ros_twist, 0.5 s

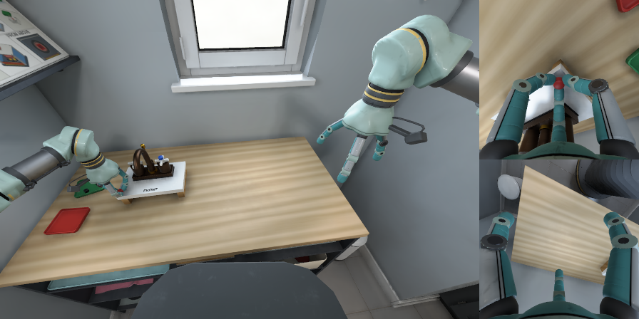R 439 -281 321, 0 0 -100, 0 100 0, 142, tips 0 -82 147, 71 41 147, -71 41 147. L 515 455 81, 1 -4 -100, 2 100 -4, 13, tips 0 14 146, 13 -7 146, -12 -7 146. Base. Camera 109 0 627, 72 -1 -69, -1 -100 0

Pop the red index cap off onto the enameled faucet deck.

right_twist: {linear: {x: 0.000, y: -0.001, z: 0.000}, angular: {x: 0.00, y: 0.00, z: 0.00}}
right_gripper: {position: 0.142}
right_thumb: {thumb_x: 0.000, thumb_y: 0.000, thumb_z: 0.000}
right_index: {index_x: 0.000, index_y: 0.000, index_z: 0.000}
right_middle: {middle_x: 0.000, middle_y: 0.000, middle_z: 0.000}
left_twist: {linear: {x: 0.000, y: -0.001, z: -0.006}, angular: {x: 0.00, y: 0.00, z: -0.03}}
left_gripper: {position: 0.018}
left_thumb: {thumb_x: 0.000, thumb_y: 0.022, thumb_z: 0.008}
left_index: {index_x: 0.028, index_y: -0.015, index_z: 0.013}
left_middle: {middle_x: -0.025, middle_y: -0.012, middle_z: 0.009}
cmd_vel: {linear: {x: 0.000, y: 0.000}, angular: {z: 0.000}}
